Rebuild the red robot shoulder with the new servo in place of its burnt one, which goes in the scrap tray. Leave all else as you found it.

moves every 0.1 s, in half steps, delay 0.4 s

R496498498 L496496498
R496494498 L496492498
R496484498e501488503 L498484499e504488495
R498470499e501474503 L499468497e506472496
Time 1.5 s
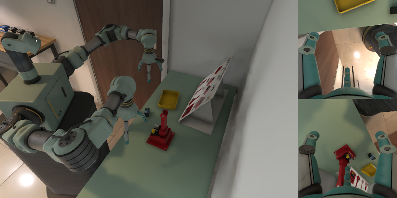C543 R473669391500600500507500600142t500418647i571541647m429541647e447609325 L496675503500600500493500400142t500582647i571459647m429459647e437624540

R498452499e501458503 L499452497e507456494
R498438499e501446503 L497436497e505444494
R497436497e501444503 L496434498e504442495
R497434497e501442503 L496434498e504442495
R497438497e502444501 L496438498e504444495
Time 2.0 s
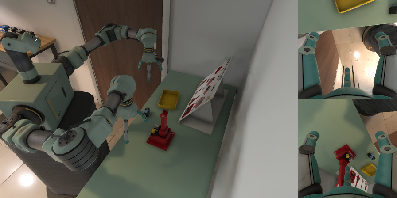C543 R473668391500600500507500600142t500418647i571541647m429541647e446608325 L496674503500600500493500400142t500582647i571459647m429459647e437622540

R498440499e502444501 L498440499e506444496
R498440499e504444502 L498440499e506442496
R498438499e504442502 L498438499e506440496
R496436498e502440501 L497436497e504438495
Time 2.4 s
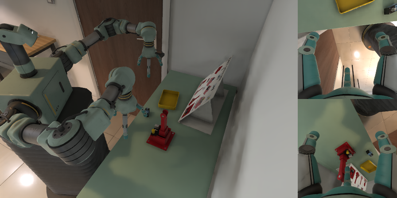C543 R473658391500600500506500600142t500418647i571541647m429541647e446599325 L496664503500600500493500400142t500582647i571459647m429459647e437613540

R496438498e502440501 L497436497e504440495
R496438498e502442501 L497436497e504440495
R497438497e502442501 L496436498e506440496
R497442497e504444502 L496440498e506442496
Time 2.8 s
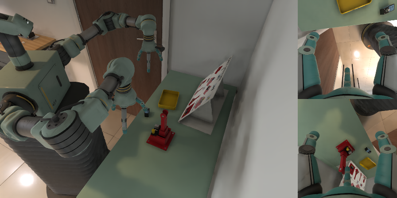C543 R473648391500600500507500600142t500418647i571541647m429541647e446590325 L497655503500600500493500400142t500582647i571459647m429459647e437604540

R497452497e504452500 L496452498e505450498
R496470498e504466502 L496468498
Re504484502
R498494499
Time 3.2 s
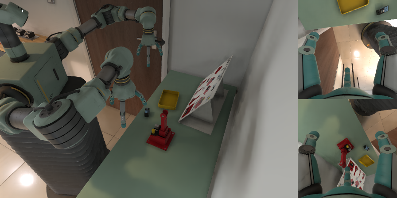C543 R473639391500600500506500600142t500418647i571541647m429541647e446581325 L497645503500600500493500400142t500582647i571459647m429459647e437595540

L499494497
hold
hold
hold
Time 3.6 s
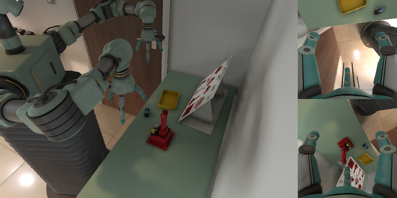C543 R472633391500600500507500600142t500418647i571541647m429541647e447574325 L496640503500600500493500400142t500582647i571459647m429459647e437588540

hold
B502504497
B508513490
B515525481
B523536472
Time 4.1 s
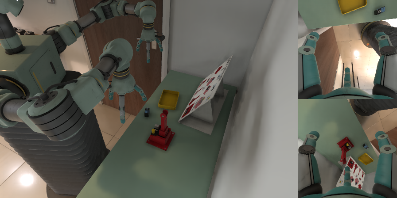C543 R473633391500600500507500600142t500418647i571541647m429541647e447574325 L497639503500600500493500400142t500582647i571459647m429459647e437588540

B529546465
B533553460
B535556457
B536556456
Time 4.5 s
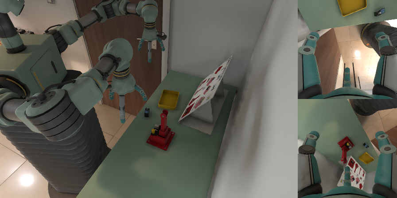C543 R474633391500600501509499600142t500418647i571541647m429541647e447574328 L501638503500600500491500400142t500582647i571459647m429459647e443588543

B535554458
B532550462
B527542467
B520532475
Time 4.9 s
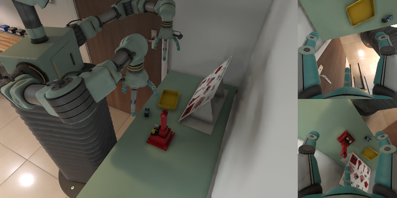C543 R486633400499600500520500598142t500418647i571541647m429541647e451574338 L525640508500600500480500402142t500582647i571459647m429459647e470588552

B512521484
hold
hold
hold
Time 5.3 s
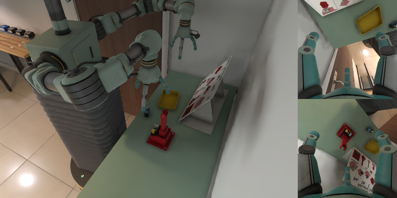C543 R498633406499600500530500595142t500418647i571541647m429541647e456574347 L548640509500600500470500405142t500582647i571459647m429459647e498588559

hold
hold
hold
hold
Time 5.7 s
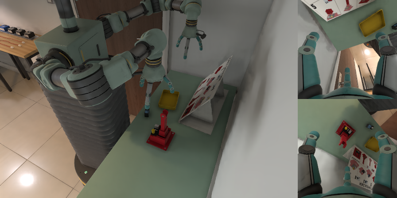C543 R501633407500600500533500594142t500418647i571541647m429541647e457574350 L553639509500600500467500406142t500582647i571459647m429459647e505588561

hold
hold
hold
hold
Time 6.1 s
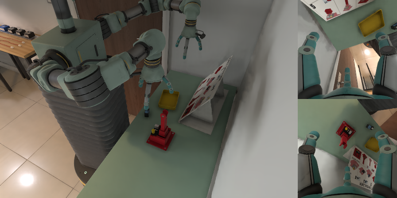C543 R500633406499600500533500594142t500418647i571541647m429541647e458574350 L553639509500600500467500406142t500582647i571459647m429459647e505588560

hold
hold
R496500498t500501500i499500500m501500500 Lt500499500i499501500m501500500
R491504490t500509500i492496500m508496500 L494496493500492500500t500491500i492505500m508505500
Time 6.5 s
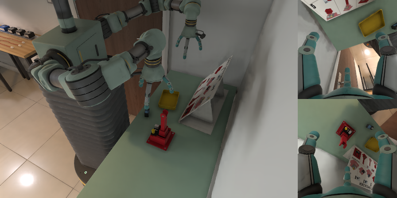C543 R500633407500600500533500594142t500418647i571541647m429541647e458574350 L553639509500600500467500406142t500582647i571459647m429459647e505588560

R484512477500502500500t500512500i490494500m510494500 L488496482500484500500t500488500i490506500m510506500
R469526456500504500500t500511500i491494500m509494500 L478500455500474500500t500489500i490505500m510506500
R457540435500506500500t500508499i491495499m509495499 L468504424500462500500t500492500i491505500m509505500
R446554415501508498500t500506500i491495500m509495500 L456508393500442500500t500494500i490505500m510506500
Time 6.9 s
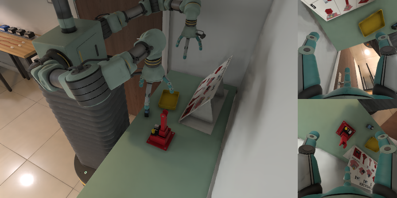C543 R500633407499600500533500594142t500418647i571541647m429541647e458574350 L553639509500600500467500406142t500582647i571459647m429459647e505588560

R440562403501510498500t500505500i491495500m509495500 L447510369500420500500t500495500i490506500m510506500
R436568399500512500500t500506500i490494500m510494500 L443510358500400500500t500495500i491506500m510505500
R434570398500512500500t500507500i490494500m510494500 L441512358500388500500t500493500i490506500m510506500
R434570398500512500500t500508500i490494500m510494500 L443512363500380500500t500492500i490506500m510506500
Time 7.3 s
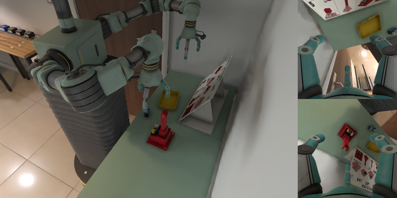C543 R497636402499600500534500594119t500432647i558534647m442534647e454576346 L551640504500600500478500402120t500568647i559466647m441466647e507589558

R435570401500510500500t500508500i490494500m510494500 L443510367500378500500t500492500i490506500m510506500
R441566410500510500500t500508500i490494500m510494500 L446510371500376500500t500492500i490506500m510506500
R450562425t500508500i490494500m510494500 L447510373500376500500t500491500i489506500m511506500e529546386
R465554447498506499500t500508500i490494500m510494500 L448510376500374500500t500492500i489506500m510506500
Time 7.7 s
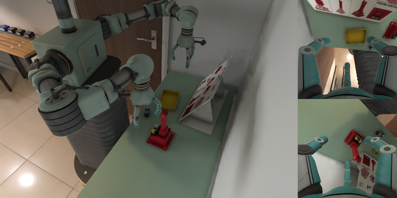C543 R490645388500600500539500592099t500439647i548528647m452528647e442584334 L545641486500600500516500401100t500562647i548472647m452472647e513592546

R478544471t500511500i495497500m505497500 L449510379500374500500t500489500i495503500m505503500
R490528489t500512500i496498500m504498500 L451510379498374499500t500488500i496502500m504502500
R495514498t500512500i498499500m502499500 L450512377498374499500t500488500
R497502501t500502500i495497499m505497499 L449510374498376499500t500498499i495503499m505503499e496524371
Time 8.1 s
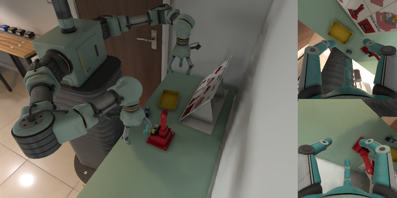C543 R480658372500600501544499590071t500450647i535520647m465520647e428591325 L536644463500600500578500437071t500550647i535480647m466480647e519596530

Rt500504498i491495497m509495497 L445510368500376500500t500496498i491505497m509505497e487512367
Rt500502499i498499499m502499499 L443510363500380500500t500497500i500500499m500500499e481502362
Rt500506499i497498499m503498499 L442512360500384500500i503498501m497498501e469506359
Rt500499501i503502501m497502501 L445516368498398499500e466502366
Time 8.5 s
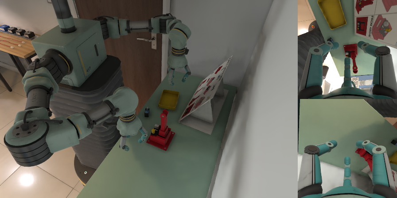C543 R477664368500600500546500589053t500464647i529517647m471517647e424595323 L529645443500600500600500499052t500536647i528484647m472484647e521603511

Rt500500501i504502501m496502501 L450522381498414499500t500499500
L463526416498436499500
L475528447498456499500
L488522477498474499500
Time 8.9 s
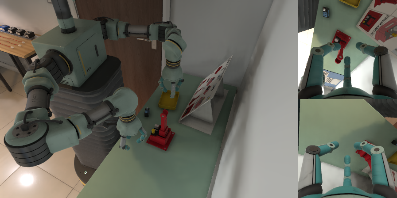C543 R477664368500600500546500589042t500468646i524514645m476514645e424595323 L521647422500600500581500559044t500532647i525485646m475485646e519604490

hold
hold
hold
L497498503500500500500
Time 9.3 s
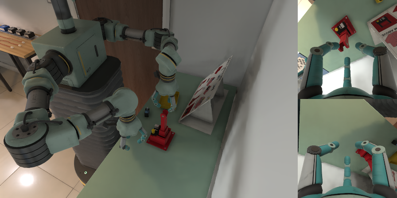C543 R477664367500600500546500589047t500467647i527515646m473515646e424595323 L515651407500600501553500585047t500532647i527484647m473484647e514606475

hold
hold
hold
hold
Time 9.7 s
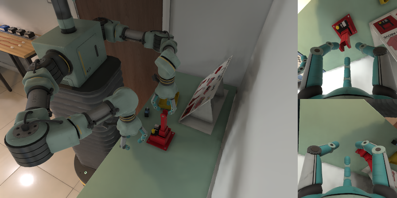C543 R477664368500600500546500589047t500468647i527516646m473516646e424595323 L514653405500600500546500589047t500532647i527484647m473484647e514608474

hold
R498496504 L498496504
R498494505 L498494505
hold
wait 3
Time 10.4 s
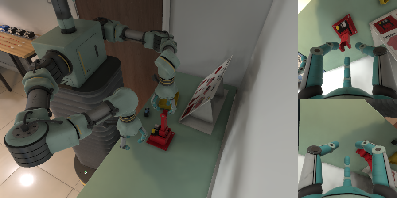C543 R477664368500600500546500589047t500468647i527516646m473516646e424595323 L514653405500600500546500589047t500532647i527484647m473484647e514608474

L497516503e499506497
L495536502e499516502
L492562503e498534499
L494576504
L497582503
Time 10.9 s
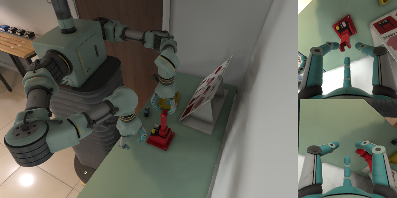C543 R477663368500600500546500589047t500468647i527516646m473516646e424595323 L514653405500600500546500589047t500532647i527484647m473484647e514608474

L498578504t500496500i496503500m504503500
L498562504t500495500i495503500m505503500
L498544504t500495500m505503500
Lt500495500i495503500m505503500
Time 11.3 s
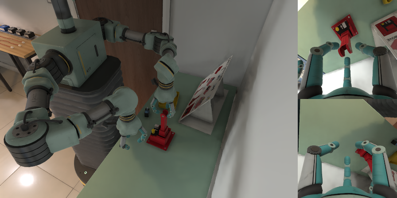C543 R477663368500600500546500589047t500468647i527516646m473516646e424595323 L514660405500600500546500589047t500532647i527484647m473484647e514611475

Lt500495500i495503500m505503500
Lt500495500i495503500m505503500
Lt500495500i495503500m505503500
Lt500495500i495503500m505503500
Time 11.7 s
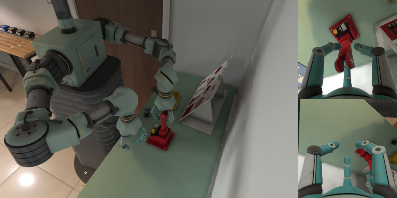C543 R477663368500600500546500589047t500468647i527516646m473516646e424595323 L513672405500600500546500589038t500527647i523487647m477487647e513619475

Lt500495500i495503500m505503500
Lt500495500i495503499m501501499
Lt500495500i499500499m501500499
Lt500499499i496502498m505502498
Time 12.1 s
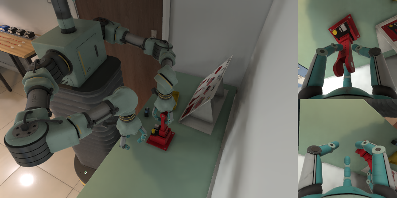C543 R477663368500600500546500589047t500468647i527516646m473516646e424595323 L514673405500600500546500589025t500521647i518490647m482490647e513620475

Lt500496498i492505496m511505496
Lt500494496i487507493m514508493
Lt500492496i486507493m514507493
R503498508 L498486504i486505493
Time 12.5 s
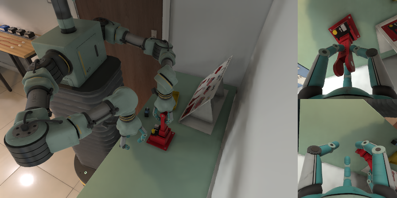C543 R477663368500600500546500589047t500468647i527516646m473516646e424595323 L514673405500600500546500589019t500516647i515492647m483491647e513620475

R511502516 L498470504m513506494
R523506528 L498450504i487505494
R533510539e557500523 L502438510
R547516552 L517442540
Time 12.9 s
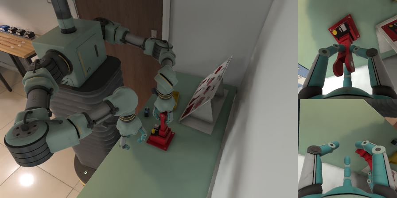C543 R477663368500600500546500589047t500468647i527516646m473516646e424595323 L514673405500600500546500589016t500515646i515493647m486493647e513620475

R557520563 L535456575
R566522569 L550482608
R570522575500500500500 L557506626
R571524576 L560522634
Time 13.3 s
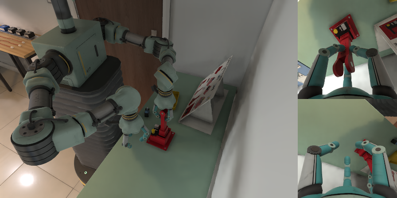C543 R480664371500600500546500589047t500468647i527516646m473516646e428595324 L514668405500600500546500589016t500515646i515493647m486493647e513616476

R570524575 L562532637
R570524573 L560534634
R569524572 L560534634
R565526571 L560534634
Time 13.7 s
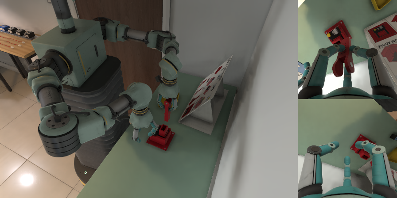C543 R489668380500600500546500589047t500468647i527516646m473516646e441596331 L520663418500600500546500589016t500515646i515493647m486493647e518613488

R560526566 L562534637
R552528556 L562534637i486504494
R541528545 L562534635
R525528528 L562534635e478520598
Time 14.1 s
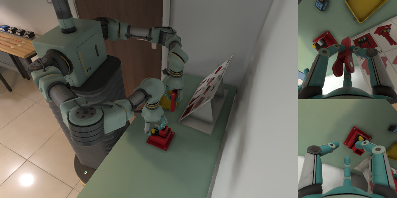C543 R500672392500600500546500589047t500468647i527516646m473516646e454599340 L530669439500600500546500589016t500515646i515493647m486493647e521616509

R512524516 L560534634e474520593
R502516505 L561534633e472516588
L559534632
L556536624
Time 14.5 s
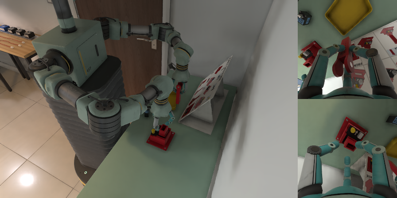C543 R509677401500600500546500589047t500468647i527516646m473516646e464603349 L539675460500600500546500589016t500515646i514492647m485493647e519618527

L550538610m514505493
L535538579
L520534548
L508524521
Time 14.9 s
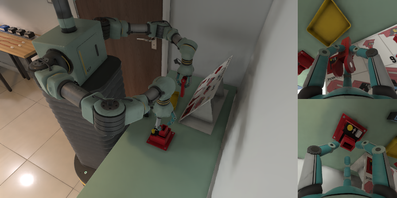C543 R511680403500600500546500589047t500468647i527516646m473516646e465606351 L549680480500600500546500589016t500515646i514492647m485493647e514621542

hold
hold
hold
hold
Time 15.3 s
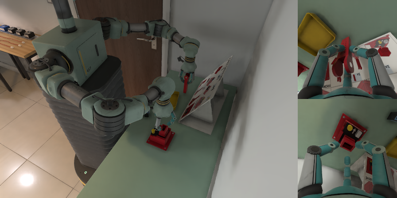C543 R511680403500600500546500589047t500468647i527516646m473516646e465606351 L556687495500600500546500589016t500515646i514492647m485492647e511623550

hold
hold
R497498497 L495496496
L496496494
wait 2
